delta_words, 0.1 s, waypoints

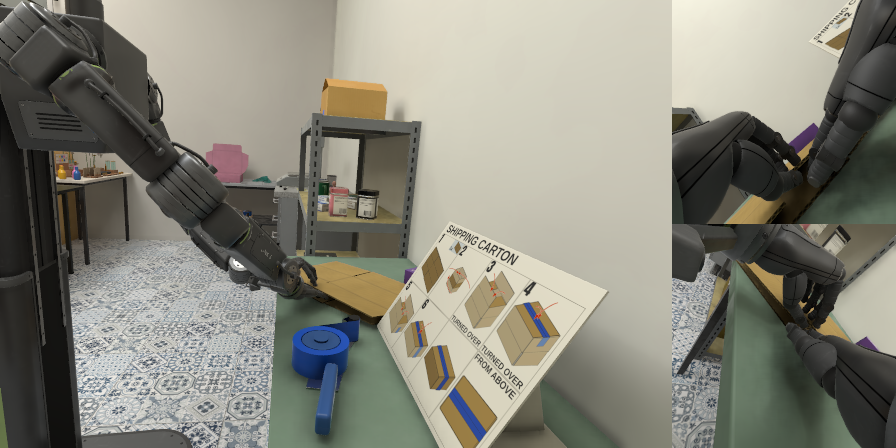R -67 422 877, 7 99 15, 42 -17 89, 24, tips 46 87 63, 22 121 81, 4 126 89, -15 121 82, -33 103 72. L -42 367 968, 76 64 12, -63 77 -11, 2, tips 15 -27 104, 22 -42 105, 4 -42 104, -11 -38 102, -24 -40 92. Base. Camera 1165, 1 20 98, 100 -6 0

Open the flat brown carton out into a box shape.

R down 8 cw 1 close 2t500500500i500501499m499497504r500500500l500501499 L left 5 up 1 near 4 tipaway 0 close 2t500481492i494513494m500504498r501501500l500500500 B500500500
